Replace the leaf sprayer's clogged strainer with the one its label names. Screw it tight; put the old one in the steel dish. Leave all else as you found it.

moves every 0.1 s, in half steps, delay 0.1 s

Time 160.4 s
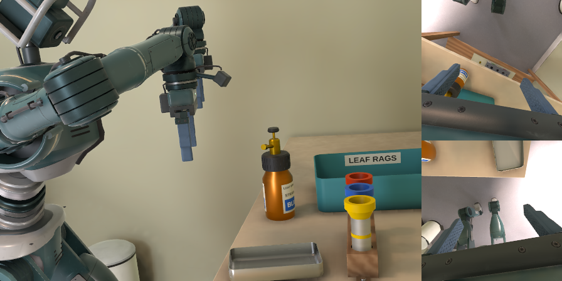C512 R484555494500600500497500400110e453513427 L489542572501600499504501600110e463505641

hold
B501498502
B502494508
B505488515
B507482523
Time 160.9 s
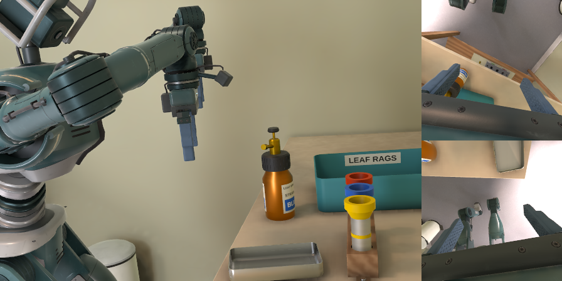C512 R486555494501600500499500400110e456513425 L489542572501600499501501600110e462505640

B509476529
B511472534
B513469538
B514467542
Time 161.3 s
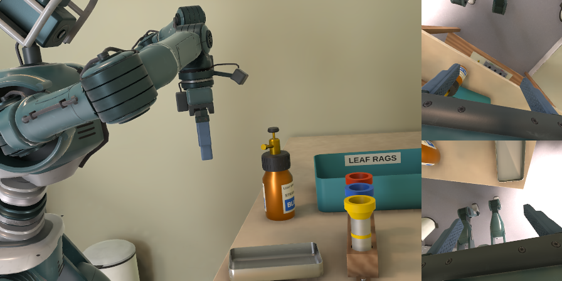C512 R495555492500600500509500400110e472513421 L490542570501600499491501600110e456505635

B514466543
B513467543
B513468541
B512470538
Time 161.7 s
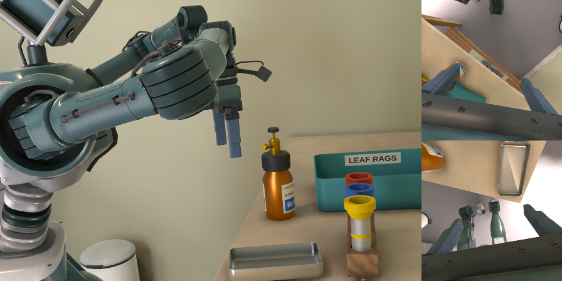C512 R506555491500600500522500403110e493513418 L491542568501600499478501598110e449505628

B511473533
B509478528
B507483522
B504489514
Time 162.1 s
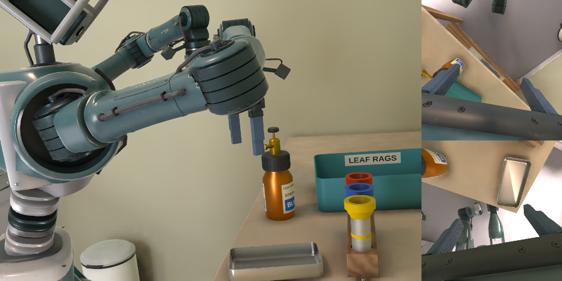C512 R514555491500600500531500405110e507513417 L492542566501600499469501595110e444505623

B502495506
hold
hold
hold
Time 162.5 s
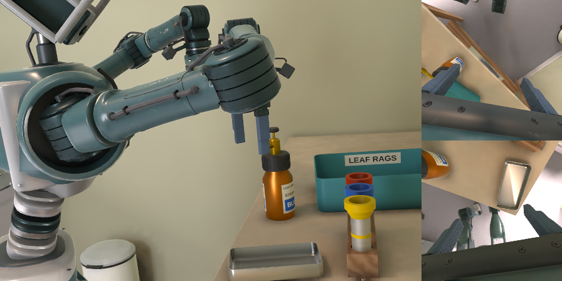C512 R515555492500600500532500405110e509513417 L492542566501600499468501595110e444505622

hold
R500500500500526500481 L500500500500484500493
R500500500500556500500 L500500500500466500500
R500500500500582500500 L500500500500450500500
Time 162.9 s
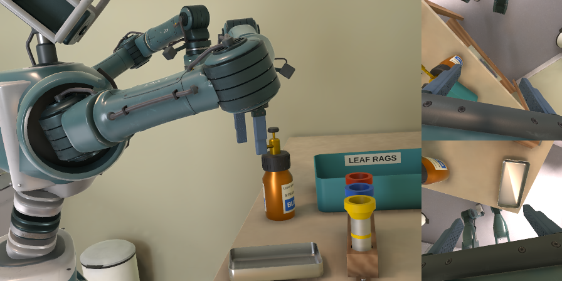C512 R515555492500600500504500400095e509512417 L492542566501600499452501588103e444505622

R500500500500598500500e496486500 L500500500500444500500
R500500500500604500500 L500500500500448500500
R500500500500604500500 L500500500500458500500
R500500500500606502500e496488500 L504506498496476502500
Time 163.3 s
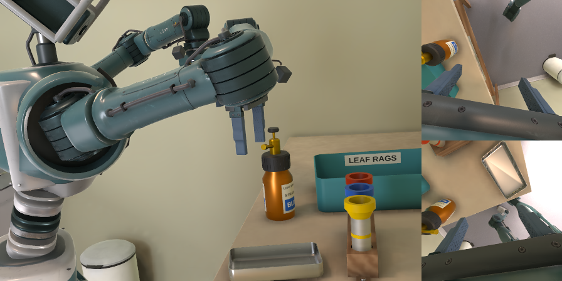C512 R515555492501600500440500420091e508510417 L492542566501600499426501567103e443504622

R500500500500606502500 L510516497492488503500
R500500500498606500500 L516526495484490505500
R500500500498606500500e494482500 L521530494477488506500
R500500500500606500500 L525536490473486508500
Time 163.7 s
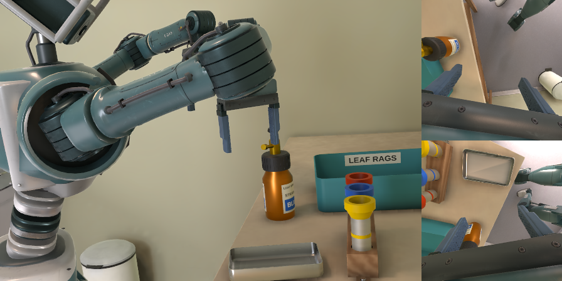C512 R515555492500600499401500489091e507507417 L495547565497599488420505560103e444508623

R498500500500606500500 L527542488471484510500e506534506
R500500500500604500500 L529544488471484510500e504534506
R500500502500604500500 L531544488469482510500e504538506
R500500500500606500500 L531544488469482510500
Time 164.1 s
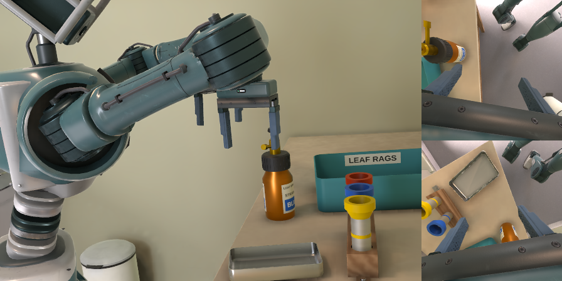C512 R515555492500600500423500563091e506504417 L502556563493593465412511547103e445516624

R500500500498606500500e494482502 L531542490469482510500
R500500500498606502500 L531542488469482510500
R500500500500606500500 L533542489469482510500
R500500500500606500500e492482501 L533542489469482510500
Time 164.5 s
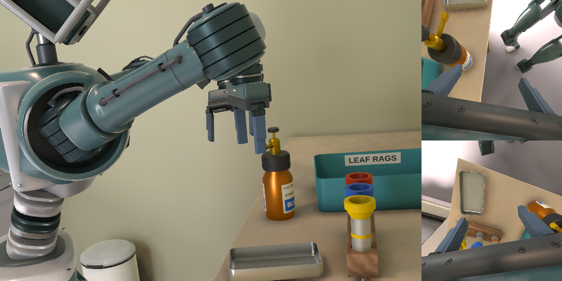C512 R515555492500600500492500600091e505501417 L509565560492582443406513531103e446526625

R500500500500602500500 L533540491469482510500
R500498502500586500500 L533540491469482510500
R500500502500568500500 L533540489469482510500
R503500510500544500500 L533540489469482510500
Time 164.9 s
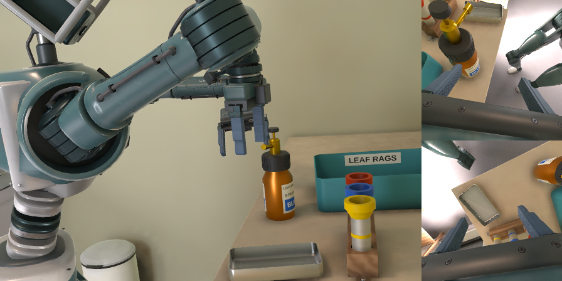C512 R515555492500600501555499583091e503497417 L517574558495565424402511515103e448537623

R506500523500524500500 L533540491469482510500
R511500539500518502500 L535538493471482510500
R516500549498522502500e514480553 L533536493471484510500
R519498562498528500500 L529532494475486508500
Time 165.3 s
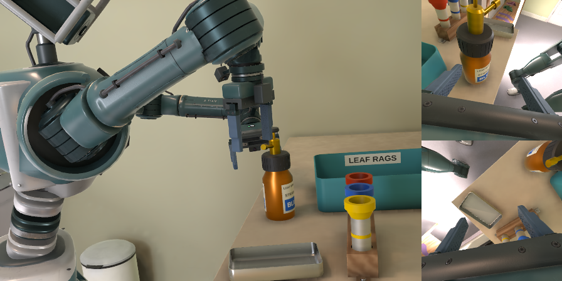C512 R517555500499600500570500572091e506494425 L524583556502546411400505501103e450548619

R521498570500532498500 L524526496479488506500
R522498574500534500500 L518518495486490505500
R524498576500536500500 L510512497490494503500
R524498576500536500500 L504506498
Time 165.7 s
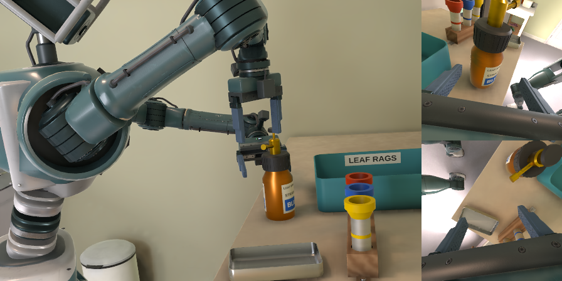C512 R522555516500600500586500551091e509492442 L528587556506535406400500493103e452554616

R522500576500534500500
R522500574500534498500
R523498570502532498500
R519498560502528500500 L500500502500498500500
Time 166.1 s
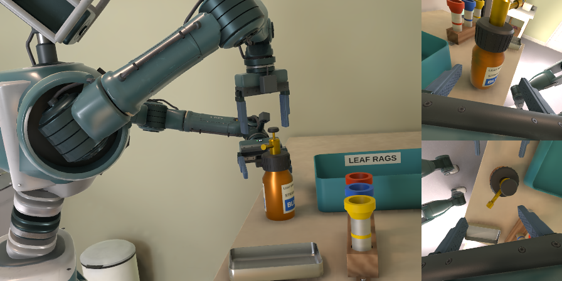C512 R527554532500600500596500528091e509492459 L529587555506534406400500493103e452554616

R516498549500522500500
R511500535500516498500 L500500500
R506500523500510498500
R503500510
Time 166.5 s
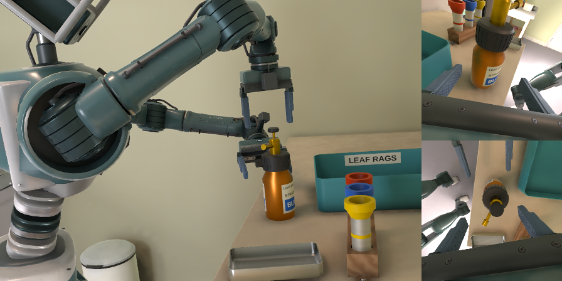C512 R530554541500600500599500515091e508494468 L529587556507534406400500492103e451554616

R500500504500502500500
R500500500
hold
R502502498 L502500498
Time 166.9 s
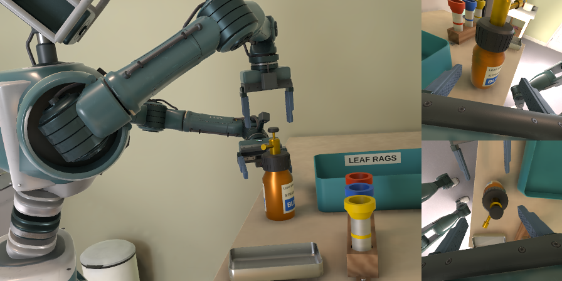C512 R529554541500600500599500514091e508494469 L529587556507534406400500492103e451554616

R506514498 L509498487
R512530499 L516498471
R510550499 L517504457
R506562500 L514510449
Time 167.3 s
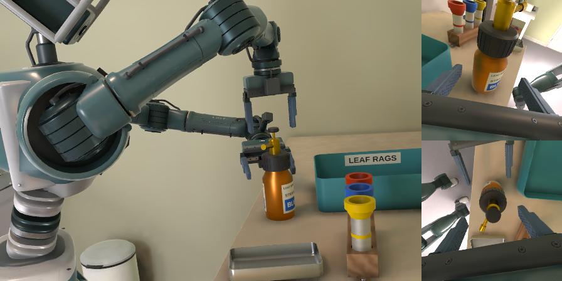C512 R531562541500600500599500514091e509497469 L532588548507534406400500492103e454555613

R502566500 L508516446
R500562500 L504518448
R500548500 L503516458e513504485
R500532500 L502512470
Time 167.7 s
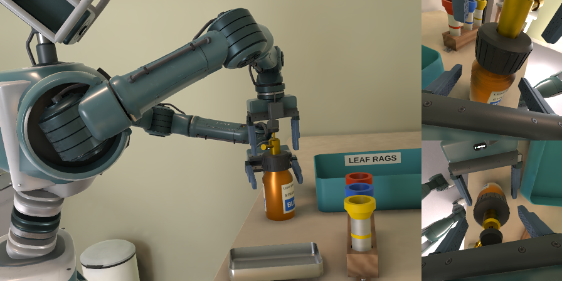C512 R532574541500600500599500514091e512502470 L533591538507534406400500492103e458557609

R500518500 L501506486
hold
L500500500
hold
R500498500500500500460 L500500500500500500460
